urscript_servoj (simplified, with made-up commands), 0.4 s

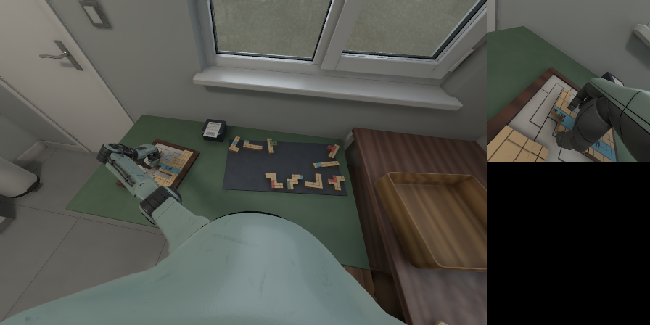R joints -59 49 46 -36 -82 74, 551 573 48, 2 1 -100, 97 -23 1, 32, tips 20 21 149, 20 90 150, 8 54 76, -13 52 68. Torso joints 544. Base. Camera 101 10 781, 57 7 -82, 13 -99 0
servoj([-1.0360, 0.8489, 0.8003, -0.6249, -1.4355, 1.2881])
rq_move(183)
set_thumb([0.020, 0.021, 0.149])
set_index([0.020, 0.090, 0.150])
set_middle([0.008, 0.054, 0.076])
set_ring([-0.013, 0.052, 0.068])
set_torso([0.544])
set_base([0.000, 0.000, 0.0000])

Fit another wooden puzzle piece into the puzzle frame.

servoj([-1.0345, 0.8407, 0.7863, -0.6238, -1.4130, 1.2903])
rq_move(217)
set_thumb([0.021, 0.043, 0.145])
set_index([0.022, 0.068, 0.146])
set_middle([0.008, 0.054, 0.075])
set_base([0.000, 0.000, 0.0003])
